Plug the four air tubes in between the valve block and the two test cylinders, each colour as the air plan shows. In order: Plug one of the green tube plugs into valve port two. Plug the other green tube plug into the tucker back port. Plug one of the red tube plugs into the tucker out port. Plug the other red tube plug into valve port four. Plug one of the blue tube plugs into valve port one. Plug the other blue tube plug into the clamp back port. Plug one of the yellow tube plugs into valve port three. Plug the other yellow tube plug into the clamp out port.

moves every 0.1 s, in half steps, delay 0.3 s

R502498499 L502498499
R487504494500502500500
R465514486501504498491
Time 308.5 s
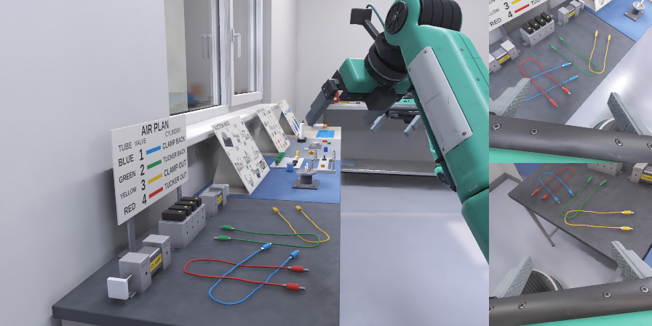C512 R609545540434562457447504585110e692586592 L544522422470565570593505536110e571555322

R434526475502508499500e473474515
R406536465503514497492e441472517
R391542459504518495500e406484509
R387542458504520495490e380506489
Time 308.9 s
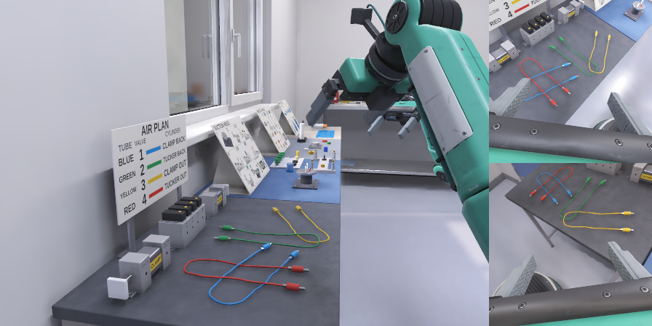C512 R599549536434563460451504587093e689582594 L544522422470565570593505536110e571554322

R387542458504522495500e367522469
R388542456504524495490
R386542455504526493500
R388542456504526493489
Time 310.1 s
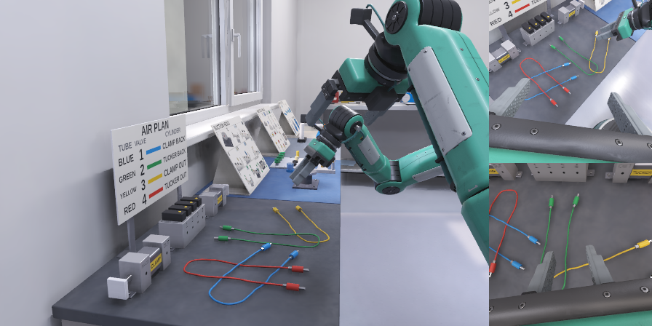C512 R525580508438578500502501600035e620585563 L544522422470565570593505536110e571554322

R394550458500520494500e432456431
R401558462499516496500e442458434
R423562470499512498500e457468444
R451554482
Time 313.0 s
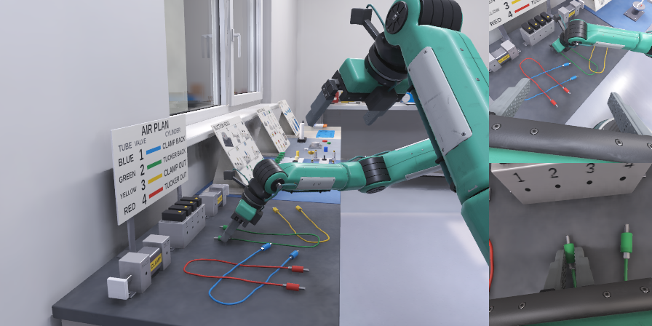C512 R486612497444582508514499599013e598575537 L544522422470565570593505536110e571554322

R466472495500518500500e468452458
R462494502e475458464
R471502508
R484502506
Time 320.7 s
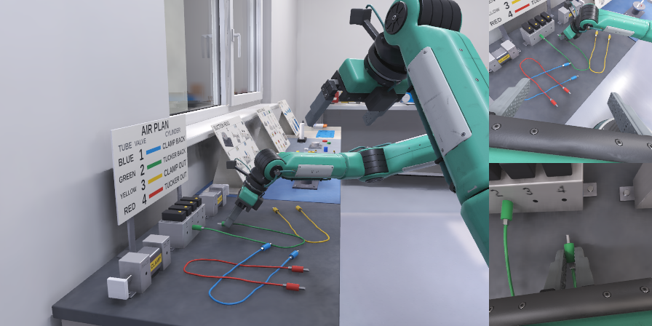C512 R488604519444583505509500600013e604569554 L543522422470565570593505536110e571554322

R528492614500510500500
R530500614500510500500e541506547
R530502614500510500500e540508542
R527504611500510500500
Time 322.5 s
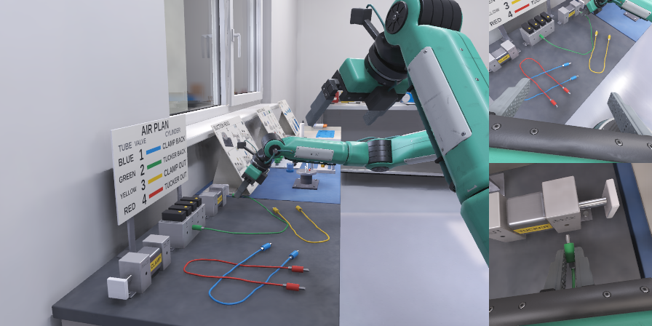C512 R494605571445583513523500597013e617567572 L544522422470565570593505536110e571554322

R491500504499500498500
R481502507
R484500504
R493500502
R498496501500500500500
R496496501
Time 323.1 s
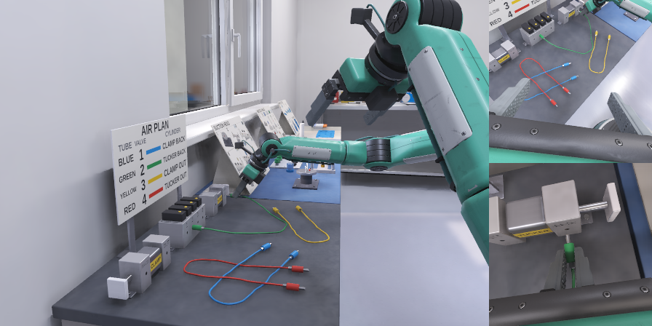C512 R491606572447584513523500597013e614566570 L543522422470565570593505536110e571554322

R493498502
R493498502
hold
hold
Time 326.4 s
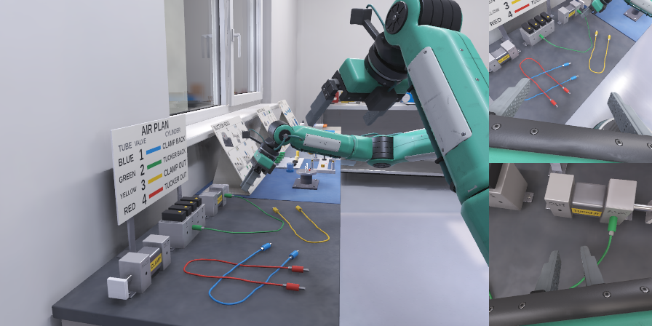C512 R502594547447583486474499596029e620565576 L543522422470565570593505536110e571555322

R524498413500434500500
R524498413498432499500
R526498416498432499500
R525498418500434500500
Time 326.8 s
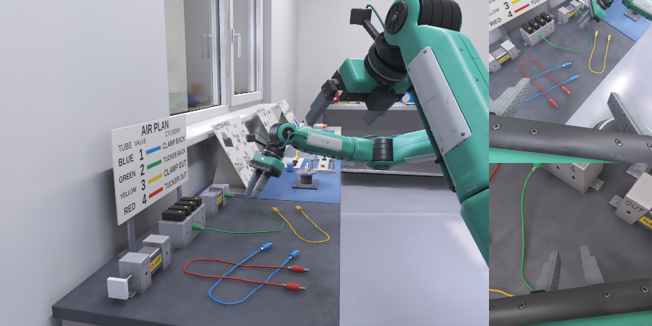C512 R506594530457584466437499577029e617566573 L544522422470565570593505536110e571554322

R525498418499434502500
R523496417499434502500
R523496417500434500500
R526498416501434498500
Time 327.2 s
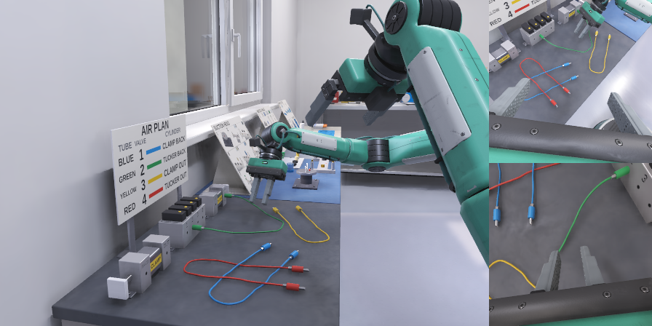C512 R511594512479583449407500537029e610566565 L543522422470565570593505536110e571554322

R526498414500436500500
R527498410500436500500
R528498408500438500500
R528498406500440500500
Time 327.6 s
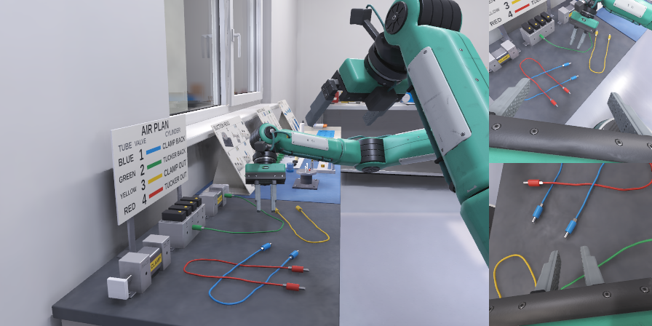C512 R517593491509583445401500483029e599562551 L543522422470565570593505536110e571554322

R528504406500442500500
R526520408500448500500
R526538414500456500500
R519546441500470500500
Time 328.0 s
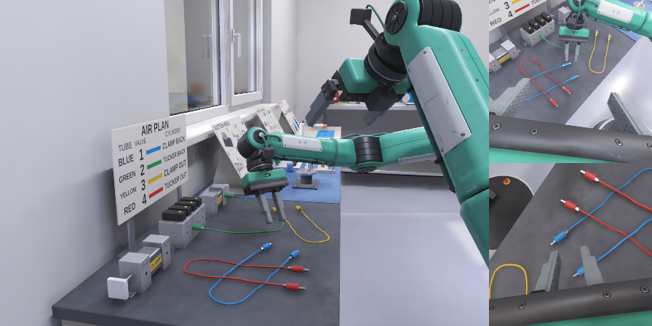C512 R523594471533583455419500441029e590558532 L543522422470565570593505536110e571554322

R511542468500484500500
R508526488
R505508497
hold
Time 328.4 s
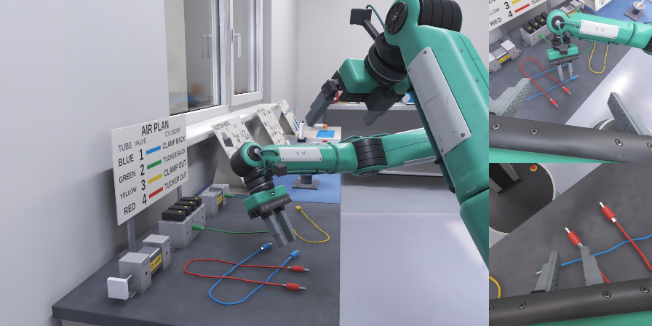C512 R526602458543583463435500424029e588558517 L543522422470565570593505536110e571554322

hold
R513524489500502500505
R524548480500504500500
R524546482
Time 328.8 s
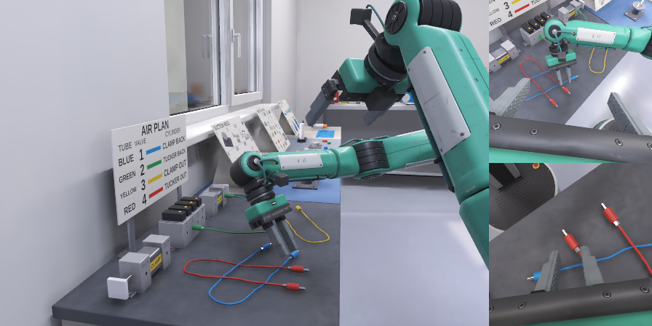C512 R527604457543583464435500424029e588559516 L543522422470565570593505536110e571554322

R513524491
R507510496
R507506498500500500467
hold
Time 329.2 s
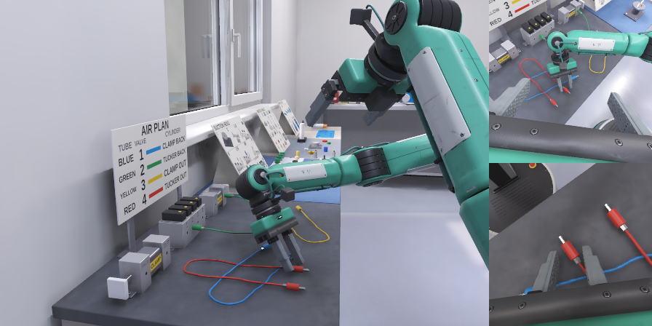C512 R530612453542583463434500425033e589565517 L543522422470565570593505536110e571554322

hold
hold
R504504499e502508492
R505484504500502500500e502502501
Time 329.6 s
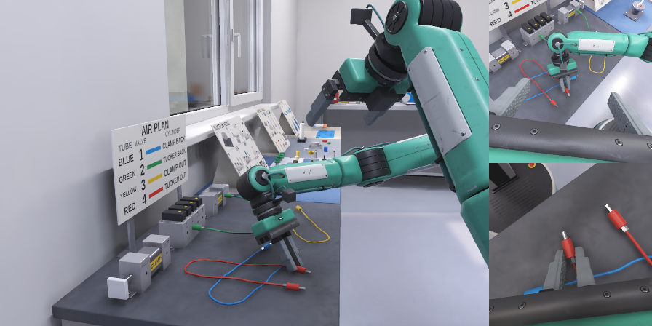C512 R530612453542583463434500425014e589565517 L544522422470565570593505536110e571554322

R502456509500508500500e500490515
R495424524499526502500e502484546
R489414540500542500500e510486567
R482434565498554499500e519500580
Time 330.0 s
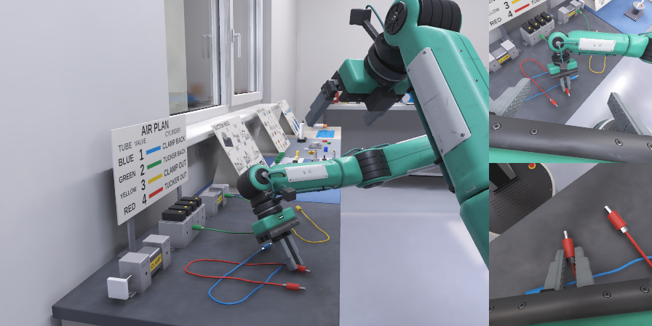C512 R530609454541583462432500426013e590565519 L543522422470565570593505536110e571554322

R473466580498560499500
R470488585498564499500
R470496583500566500500
R471498581500568500500
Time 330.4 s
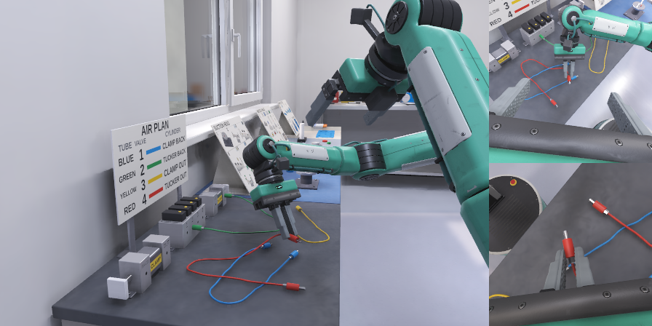C512 R526596466524583450410500456013e594565536 L544522422470565570593505535110e571554322

R471500579500568500500
R472500577500566500500
R474498576499568502500
R475498574499568502500
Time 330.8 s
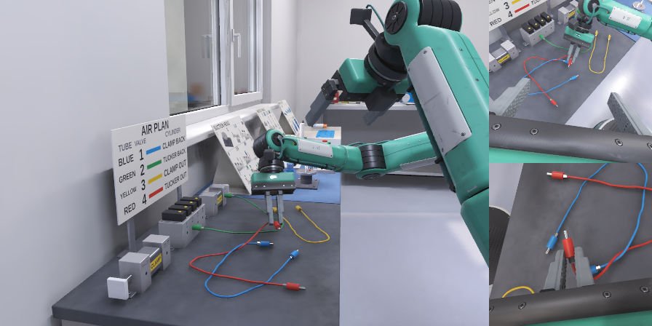C512 R519595483498583444400501505013e603568553 L544522422470565570593505536110e571554322

R473498573500568500500
R473500573500568500500
R473502575500570500500e525508524
R474500578499568502500
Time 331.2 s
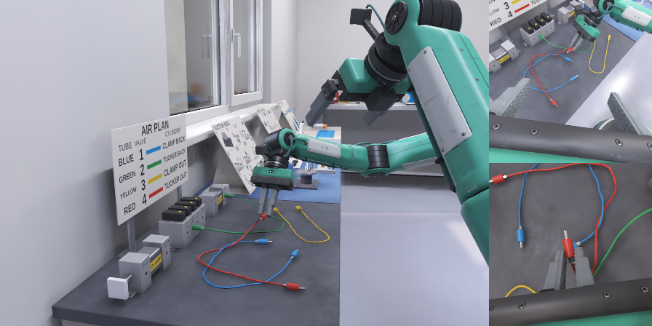C512 R511596501468583455419500558013e611570564 L544522422470565570593505536110e571554322

R472498577499568502500
R471498581500568500500
R471500581500566500500
R469500587500566500500
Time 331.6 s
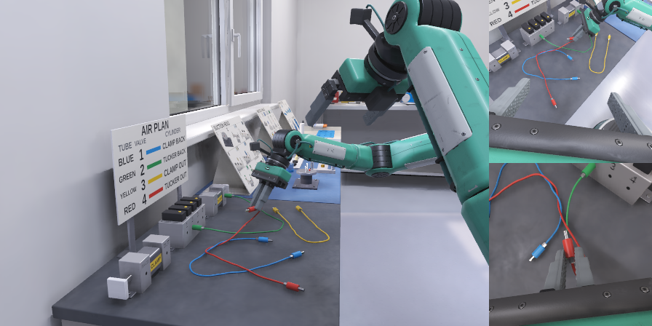C512 R505596518449583476457500590013e616571569 L544522422470565570593505536110e571554322

R466504590500564500500
R463520587500558500500
R464538577500550500500
R464540554500534500500
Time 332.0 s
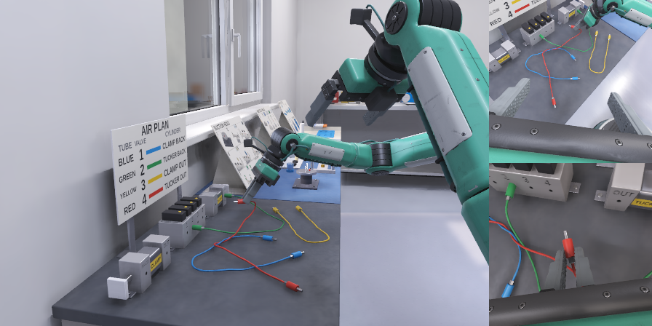C512 R498597537444583501503500600013e615569568 L544522422470565570593505536110e571554322

R465532530502514501500
R475516514502504501500
R486504504
hold
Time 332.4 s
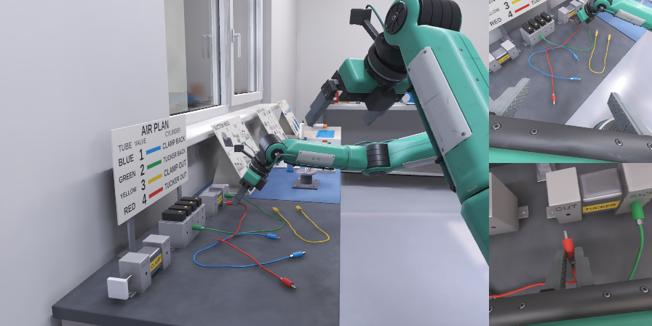C512 R490605547446583513523500597013e610569563 L543522422470565570593505536110e571554322

hold
R502498501
hold
hold
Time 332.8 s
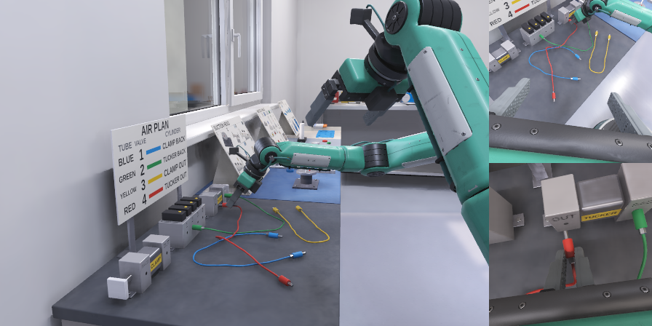C512 R489605547446583514524500597013e609569561 L544522422470565570593505536110e571554322

hold
hold
hold
R495498503500504500500
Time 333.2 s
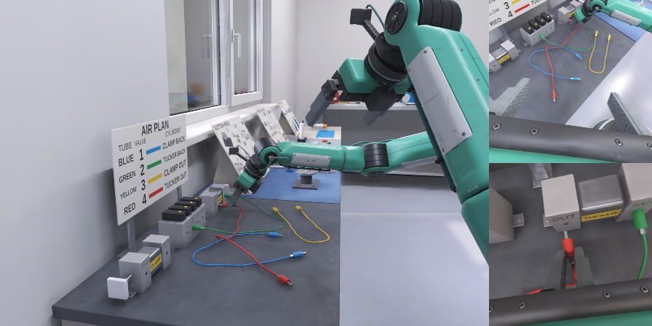C512 R488605547446583513523500597013e609569561 L543522422470565570593505536110e571554322

R490498506500506500500
R493498504
R497498503499502502500
R498498501
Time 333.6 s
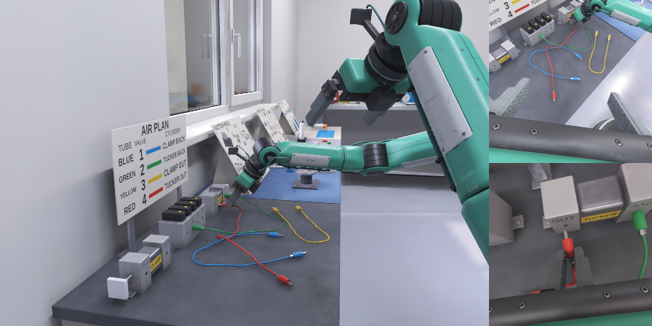C512 R487605548446583515526500597013e607568560 L543522422470565570593505536110e571554322

R495498503
R493498502
R493498502
hold
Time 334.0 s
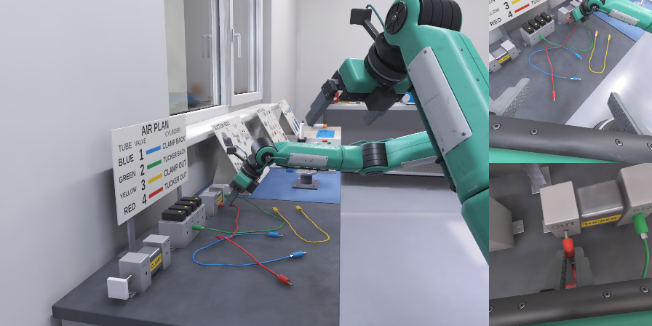C512 R486605548446583515526500596013e607568559 L544522422470565570593505536110e571554322

hold
hold
R493498504
R486498504
R484498506
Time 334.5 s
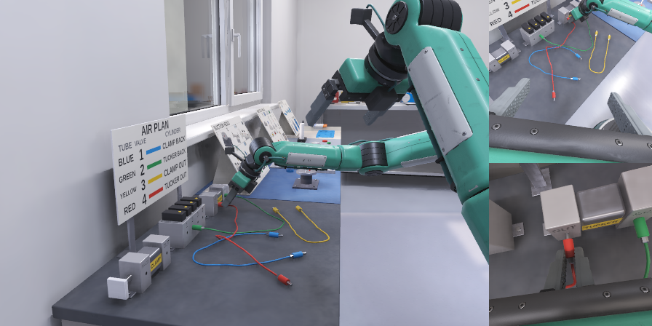C512 R485605548446583515527500596013e606567558 L544522422470565570593505536110e571554322

R484496506
R486496506
hold
R499498502
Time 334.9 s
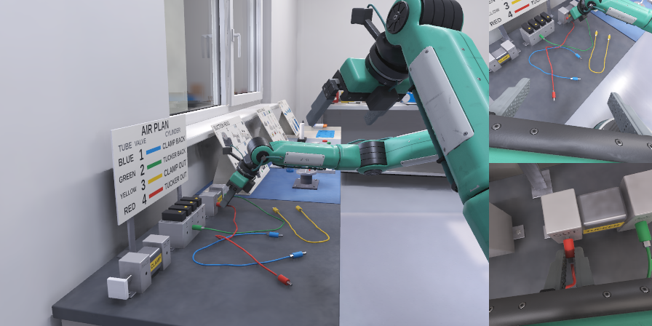C512 R483605549447584515526500596013e604566556 L544522422470565570593505536110e571554322

R506498500
R508498500
hold
hold
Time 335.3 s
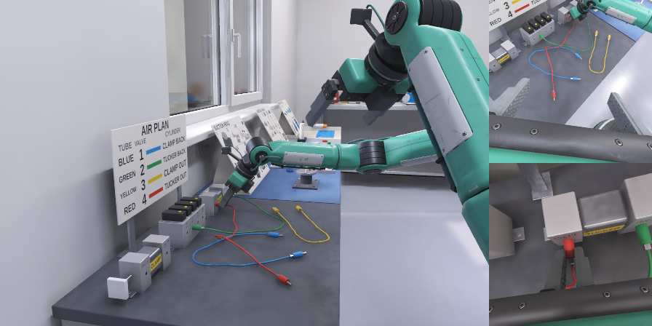C512 R483605549446583515527500596013e604566557 L543522422470565570593505536110e571554322

hold
R506496500501500498515
hold
hold
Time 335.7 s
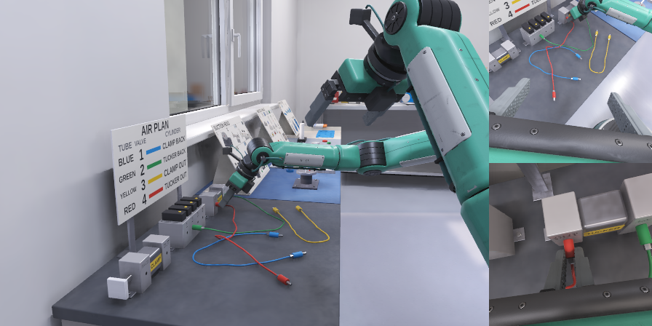C512 R483605549445582515526500596013e605566557 L543522422470565570593505536110e571554322

hold
R504496501
R513482497
R527462491500498500500
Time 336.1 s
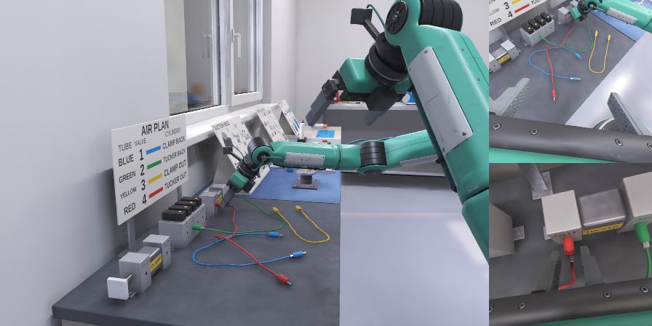C512 R483605549446583515526499596028e605566557 L544522422470565570593505536110e571554322

R544446471500486500500
R551444446500470500500
R547464422500456500500
R537486405500446500500
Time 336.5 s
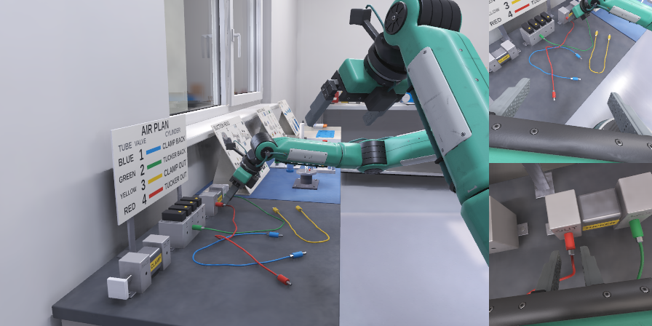C512 R488598545445583513522499597028e608566562 L543522422470565570593505535110e571554322

R531498399500438500500
R528498400498434499500e499518489
R529498404498432499500
R528498406500432500500
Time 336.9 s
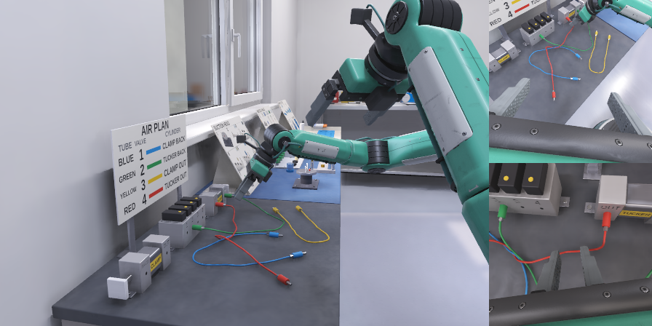C512 R497594524445583489479499598028e611567566 L543522422470565570593505536110e571554322

R528498408500432500500
R527498410500432500500
R526498414500432500500
R526498414498430499500
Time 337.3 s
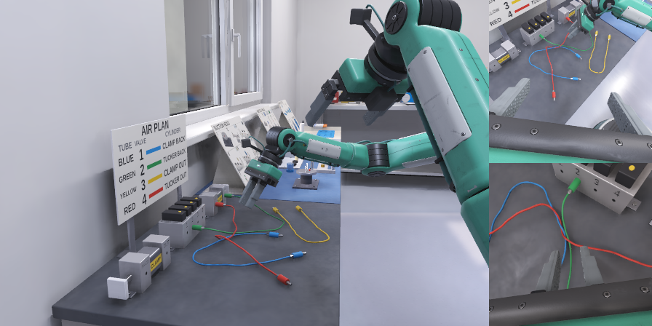C512 R503594504457583464435500576028e609569562 L543522422470565570593505536110e571554322

R527498412498430499500
R527498412500432500500
R527496410500434500500
R528496408500434500500
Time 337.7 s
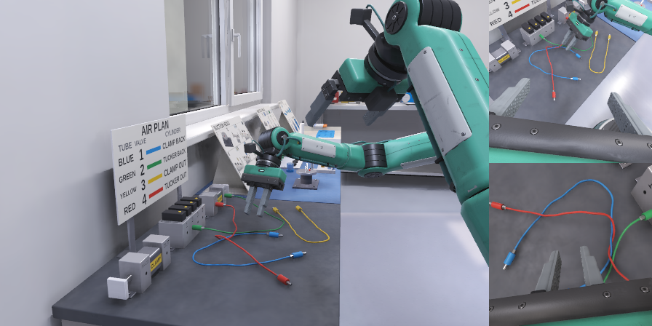C512 R508594485481583447406500534028e603568553 L543522422470565570593505536110e571554322

R531498403500436500500
R530502400499438502500
R530518402499444502500
R527536410500450500500
